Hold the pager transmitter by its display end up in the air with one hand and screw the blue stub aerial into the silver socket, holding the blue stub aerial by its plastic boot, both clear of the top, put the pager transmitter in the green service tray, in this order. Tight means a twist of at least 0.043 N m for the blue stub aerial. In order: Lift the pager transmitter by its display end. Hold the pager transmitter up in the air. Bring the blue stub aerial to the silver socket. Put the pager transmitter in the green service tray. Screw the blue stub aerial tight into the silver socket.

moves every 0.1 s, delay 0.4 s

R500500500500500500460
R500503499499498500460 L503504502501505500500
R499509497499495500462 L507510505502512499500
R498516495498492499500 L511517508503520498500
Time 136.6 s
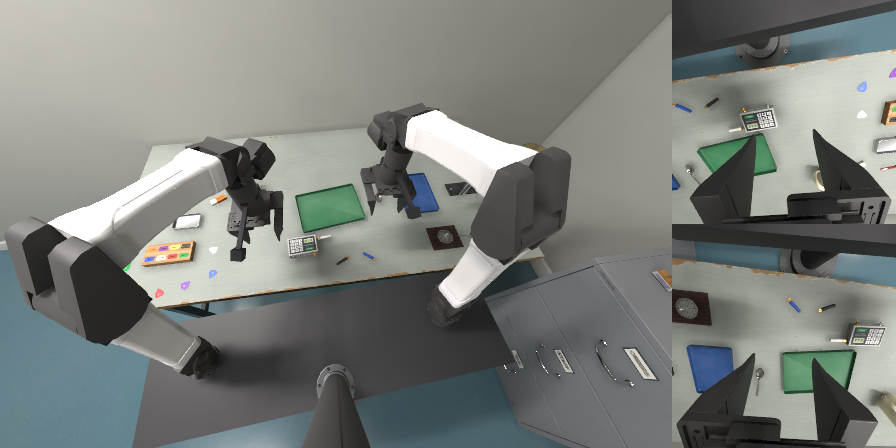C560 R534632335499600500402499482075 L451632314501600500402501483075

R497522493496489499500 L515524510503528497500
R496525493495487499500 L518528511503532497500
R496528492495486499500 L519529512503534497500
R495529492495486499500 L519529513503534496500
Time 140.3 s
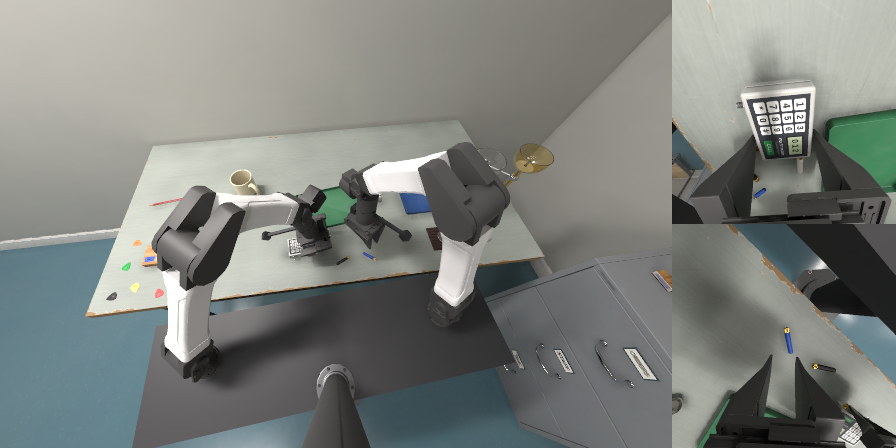C560 R529665325505599485430493429031 L475679330527596501474506596075

L501506496498500500490
hold
R500502497 L502497498498498499500
R501498497499499500500 L504482501498495496500
R503496496499497500500 L511467508496489490500
R503495495499495500500 L518452522495481482500
R501495495500493499500 L522445536495476476500
R498496495500492498500 L522447541494475474500
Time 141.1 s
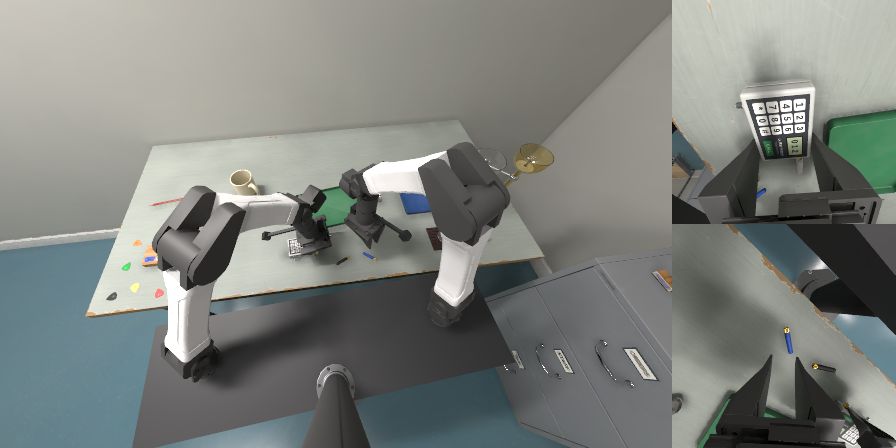C560 R530665325506599485430493429031 L475679330527596501473506596065

R497493496501492497500 L521455540492476473500
R496488497501492496500 L521466538489478473500
R493487499502492496500 L521481537486481472500
R491490501502492497500 L521493537484483471500
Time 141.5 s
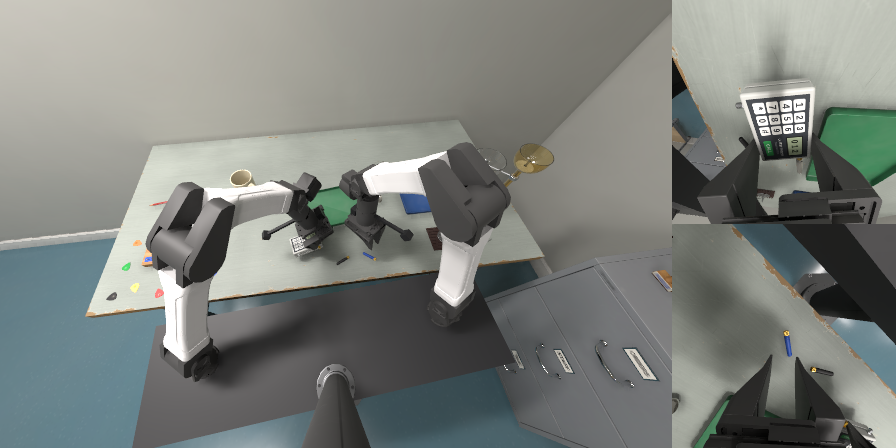C560 R530665324507598484433493426031 L479670333542591498456522587065

R492498501502493497500 L522497539483485470500
R494507501501494496500 L524495542483486470500
R494514501500494496500 L525489548484488469500
R493519503500494496500 L524483553483489468500
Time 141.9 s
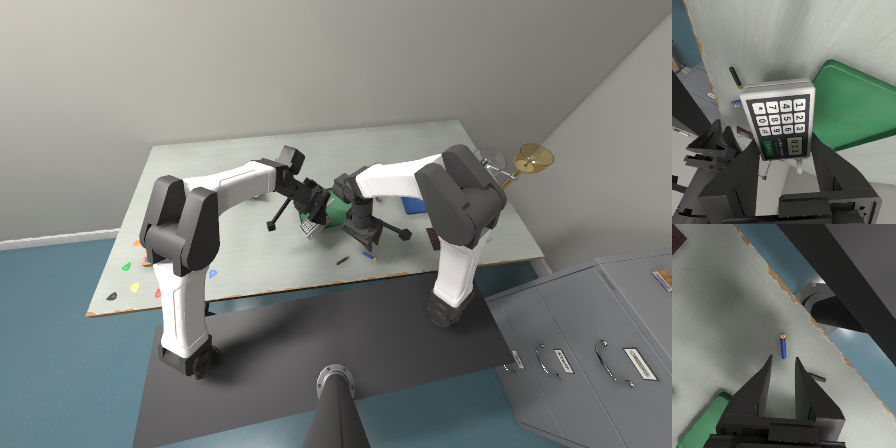C560 R529662322514598485440496420031 L486657347569573503445549568065

R495521503500495497500 L522481553481491469500
R498521500499496497500 L519483548478493472500
R500518498499497497500 L517488534479496477500
R501515498 L516494520483498483500
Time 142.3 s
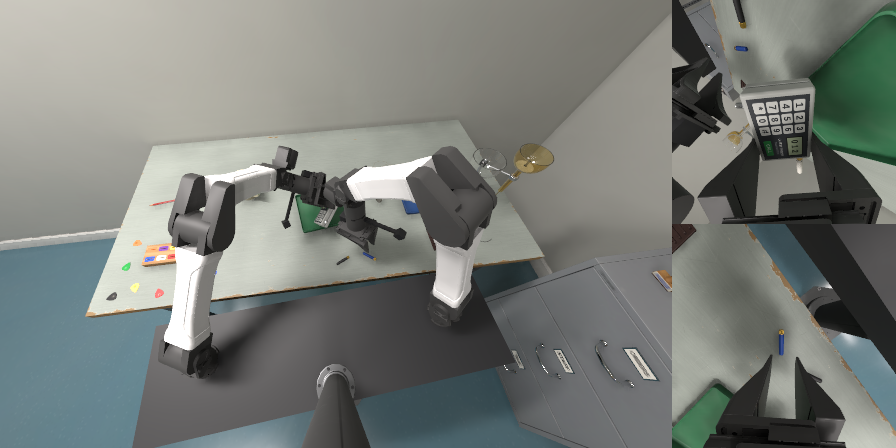C560 R527663322518597487445499416031 L495658361589545505457580542065

R501511499 L510496509490500490500
hold
R503505498
L504495496502503498500
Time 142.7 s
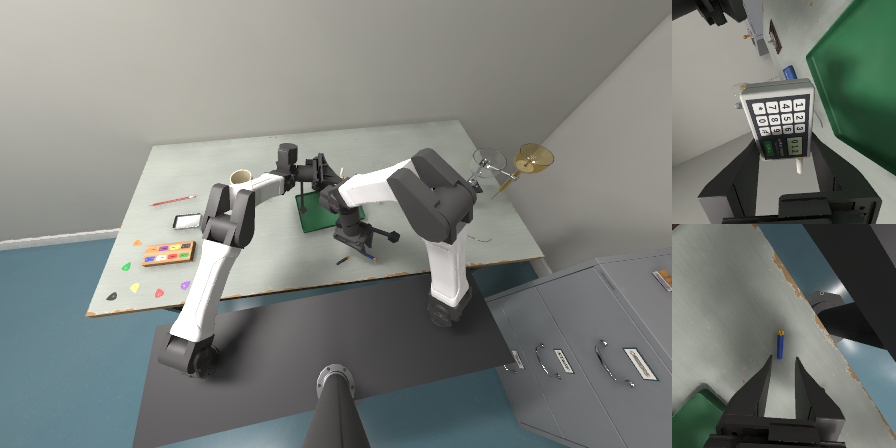C560 R526669322522597487449500414031 L503653378598517509481597516065

hold
hold
R504507500
R508512502
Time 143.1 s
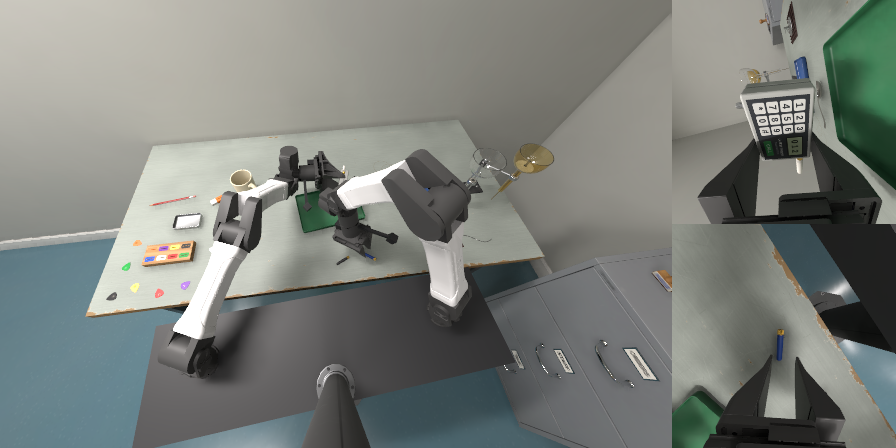C560 R525672322522597487449500414031 L505653383599508512492600502065

R510516502
R510516503500498499500
R509514502
R507512501
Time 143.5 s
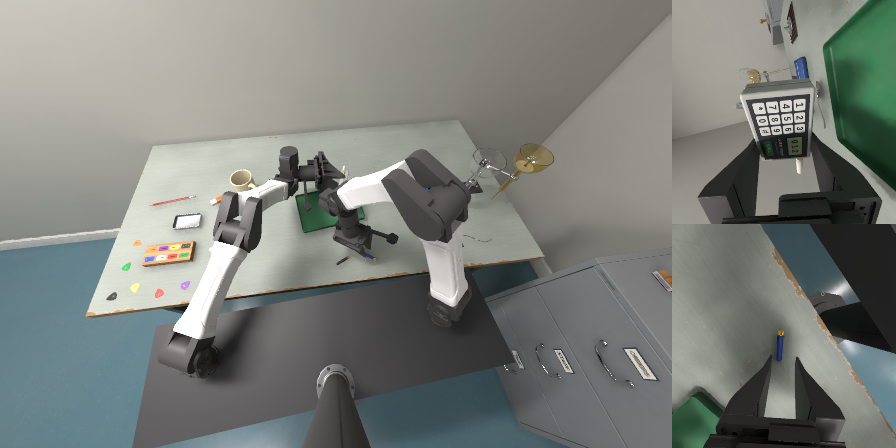C560 R526672322522597487449500414031 L505653383599508512492600502065

R505511500
R504509500499499499500
R505508500
R505508499
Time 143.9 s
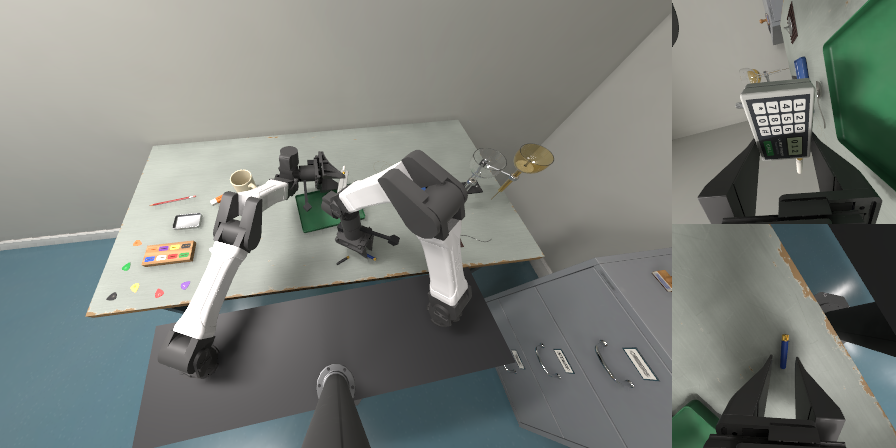C560 R528676323523597488451500413031 L505653383599508512492600502065

R504508499
hold
R504505500
hold
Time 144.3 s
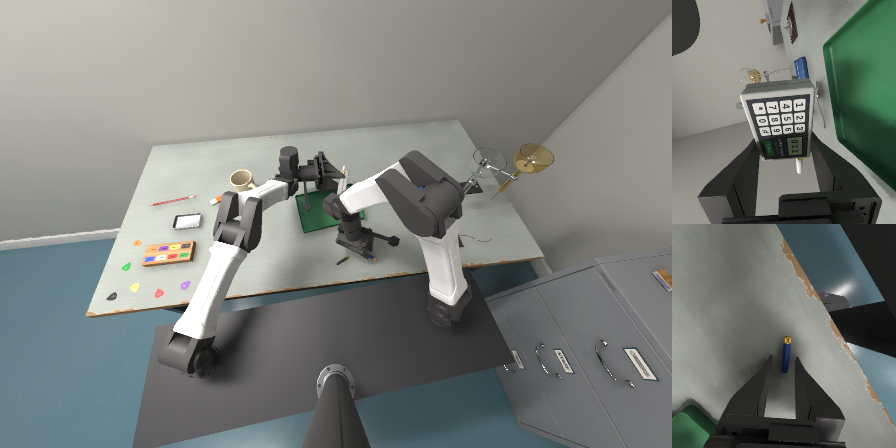C560 R528679323522597488451500413031 L505653383599508512492600502065

R503504499
hold
R504504499500500499470
hold
hold
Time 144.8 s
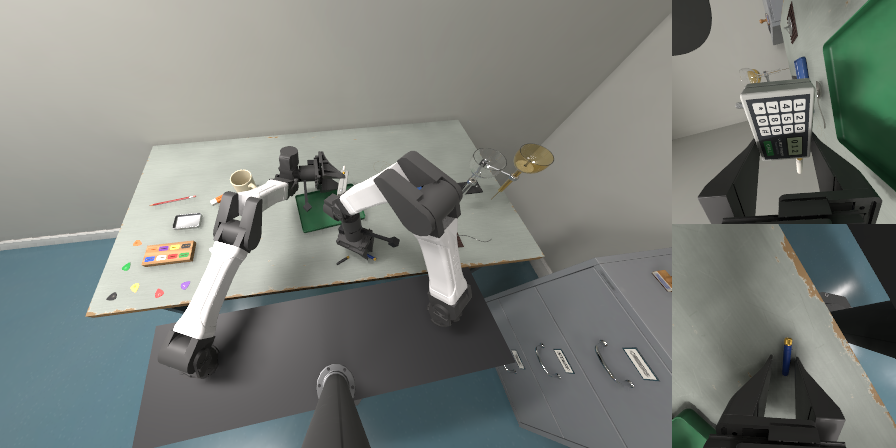C560 R528680323522597488451500413031 L505653383599508512492600502065

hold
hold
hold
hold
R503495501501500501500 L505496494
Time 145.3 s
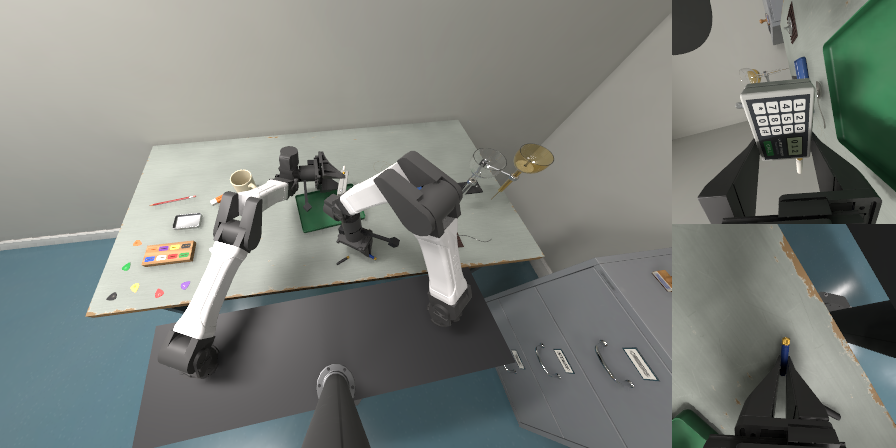C560 R528680323522597488451500413008 L505653383599508512492600502065

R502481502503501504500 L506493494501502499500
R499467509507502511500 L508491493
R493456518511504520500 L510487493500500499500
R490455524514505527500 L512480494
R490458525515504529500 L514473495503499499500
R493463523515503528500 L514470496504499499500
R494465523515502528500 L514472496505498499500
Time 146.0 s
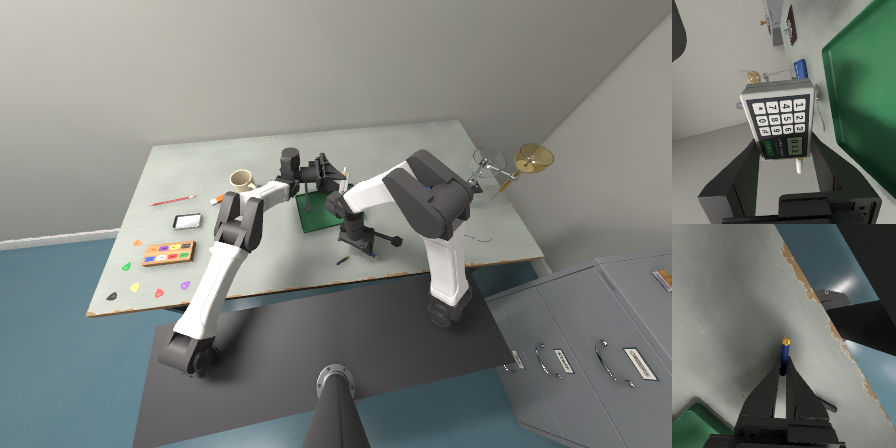C560 R529675324517598490450500413009 L507654382599508511492600501065

R494464523515502529500 L514476496505497498500
R493462523515502530500 L514480496504497498500
R493460521516502529500 L513480496503497499500
R493460520516502529500 L513477495503497499500
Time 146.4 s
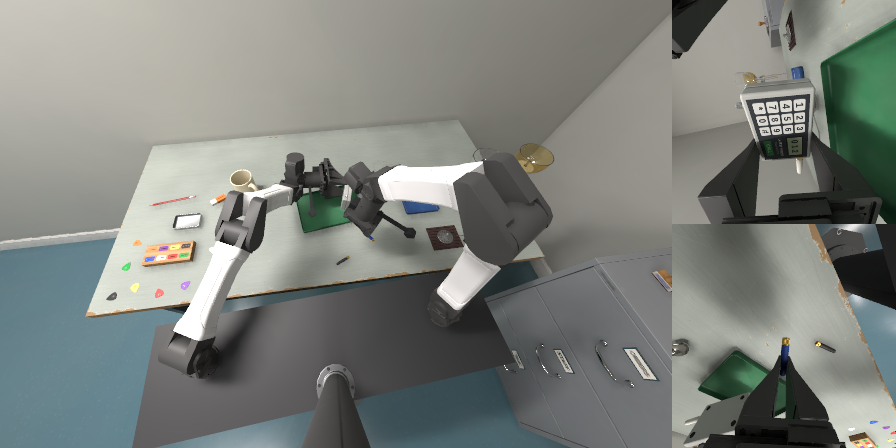C560 R525660334482598510445498416008 L510655378599510512490599497065

R494458520516502530500 L514472494503498498500
R496457522516502530500 L516467493
R497457524517502530500 L515466493503499497500
R498459525517500528500 L514467493
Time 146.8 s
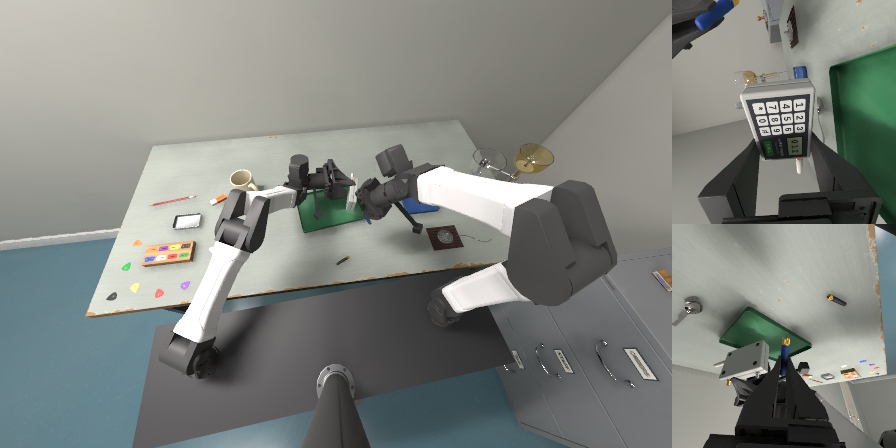C560 R522646342449581529444493418008 L514655376598511516489599497065

R499466521515498524500 L511470494503499497500
R500476515512497518500 L509473496
R500489508507498511500 L506475498
R501499503503499505500
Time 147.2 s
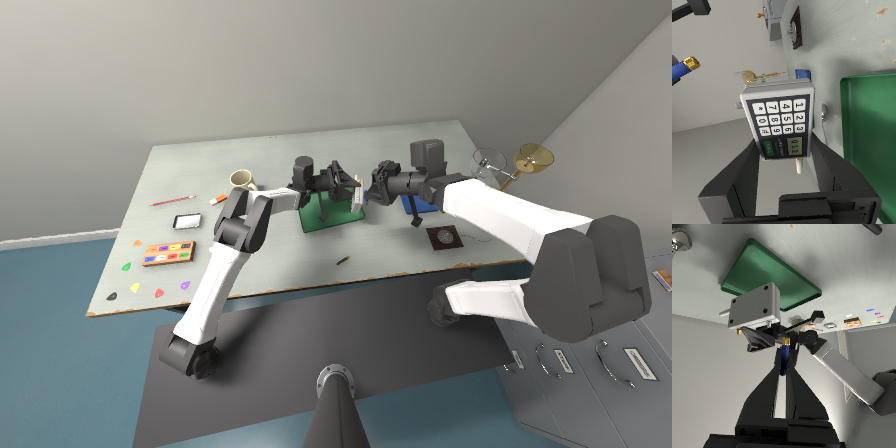C560 R520633350427553543444490418008 L518653373598512517489599496065

hold
L503476501504500497500
hold
hold
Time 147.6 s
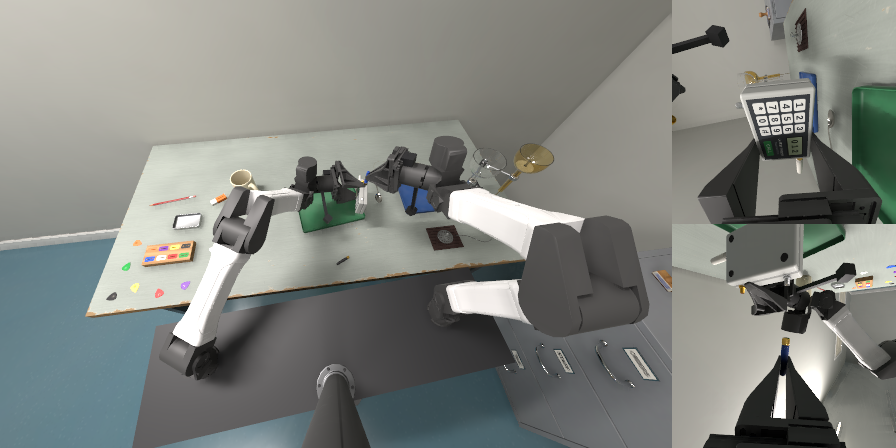C560 R520620358415520549448492415008 L521650371598512518489599494065

R502506498501500501500 L504473502
R504510497505501501500 L504469502506500497500
R502514495506501500500 L504467502
R498515494506500500500 L503467502506500497500
R497513495506499500500 L503469502506500497500
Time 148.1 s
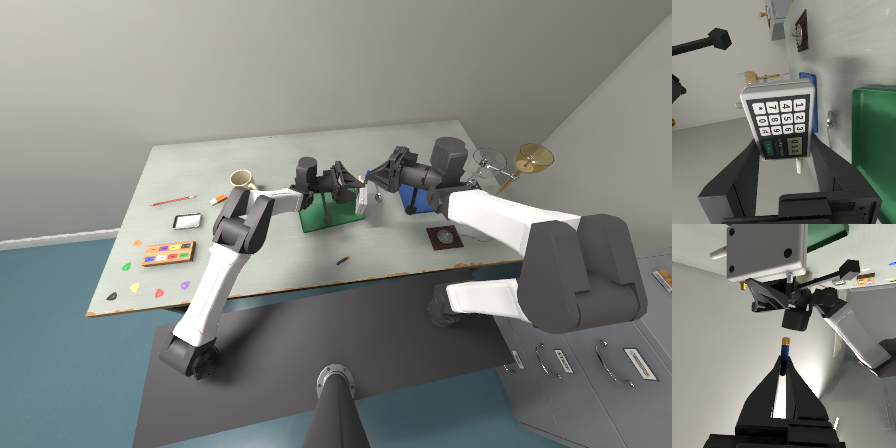C560 R520620359415518550448493415008 L521650371598512518489599493065

R497512496505499500500 L503470501
R498512497504499500500 L503471501505500497500
R500511497504500500500 L503471500505500497500
R500511497503500500500 L503473500
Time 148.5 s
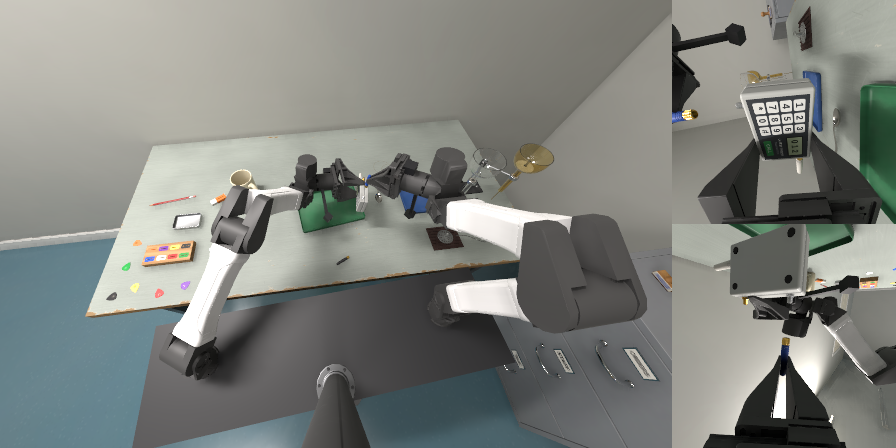C560 R520623357416515552448498415008 L521647371598511518490599495065

R499510498
R499508500
hold
hold
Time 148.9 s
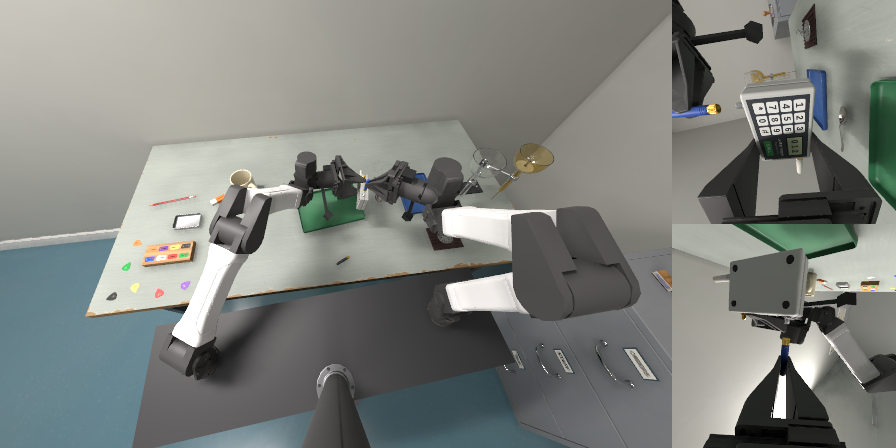C560 R520626357415511552448503414008 L521644371598510519490599497065

hold
R499504499
R500505499500501500500
hold
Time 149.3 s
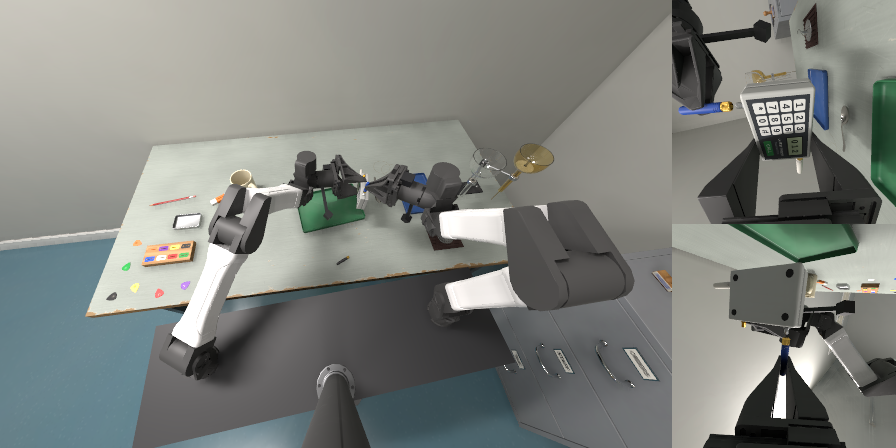C560 R520628356415510552448504414008 L521644371598510519491600497065

R500505499499501500500
R500503500
hold
hold
hold
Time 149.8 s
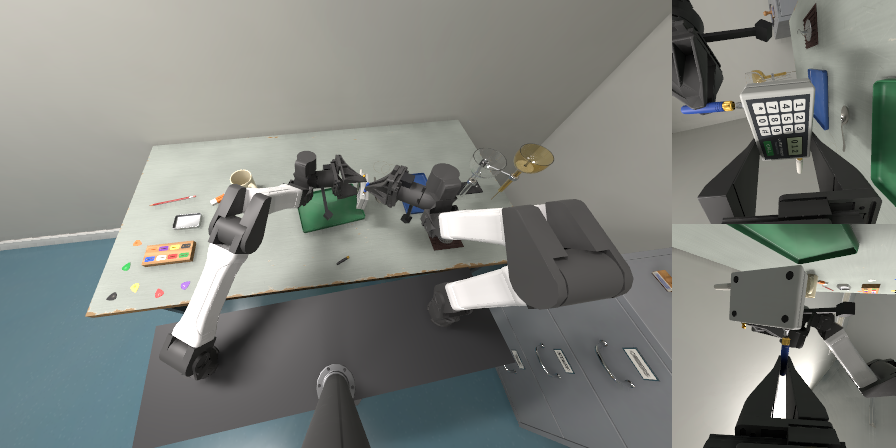C560 R520629356415510552448504415008 L521644371598510519491600497065

R500503500
R500504500499501499500
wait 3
R499503500
R499504500
R499505500499500500500
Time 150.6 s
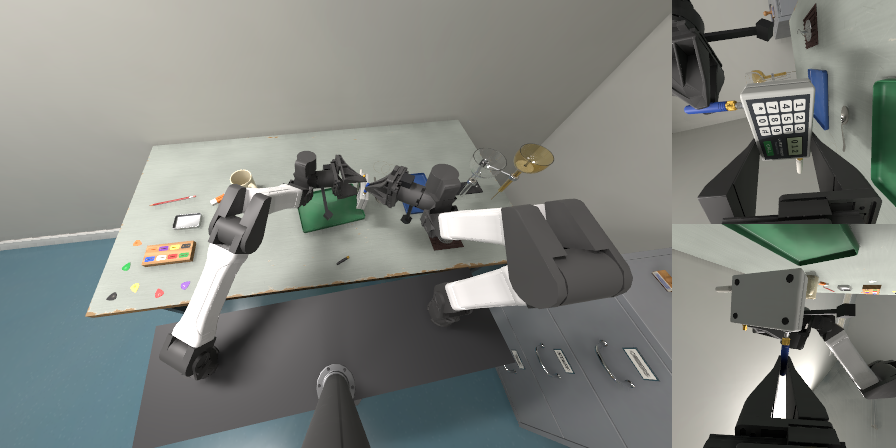C560 R520630357416511553447504415008 L521644371598510519491600497065

hold
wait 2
R500504500499509500500
R501504501498518501500
R501504500498527501500
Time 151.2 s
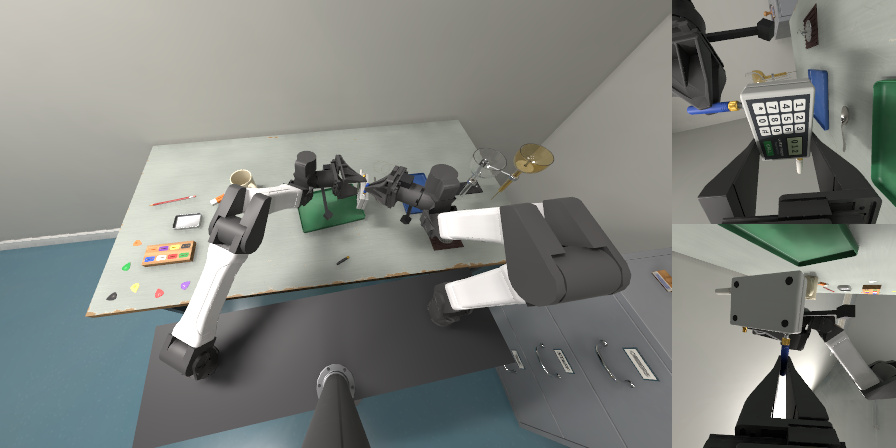C560 R520630357416511553447503415008 L521644371598510519491600497065

R502505499497533502500
R502504499497536502500
R502504499497535502500
R502503498498531501500 L506476496504502497500
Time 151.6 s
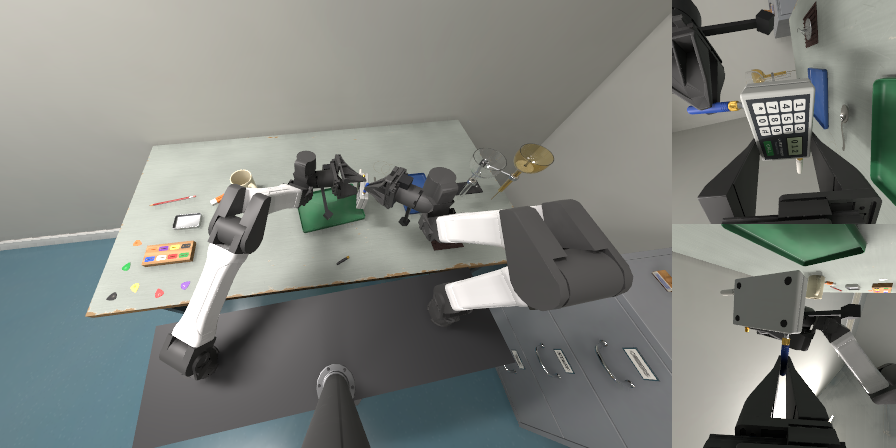C560 R520630357421510561439502421008 L521644372598510519490599497065

R502503497498526501500
R500503498498516501500
R498502500499507500500
hold
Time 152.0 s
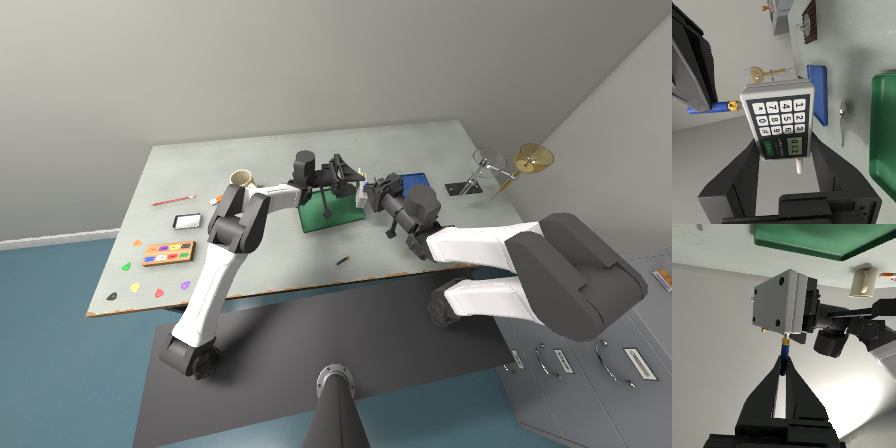C560 R520631358455510588411498455008 L521644373597510521490599497065

hold
R498503500499500500534
hold
R498502500
